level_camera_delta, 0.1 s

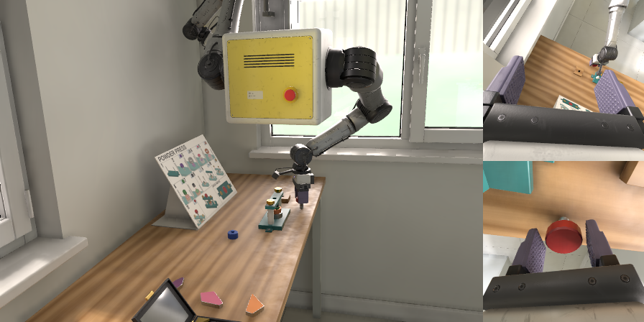R 211 572 1616, 0 100 0, -6 0 100, 55. L -56 5 1904, 82 57 1, 2 0 -100, 94. Base. Camera 620, -1 25 97, 100 4 0

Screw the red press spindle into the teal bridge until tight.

R500504500500500500500 L500500500
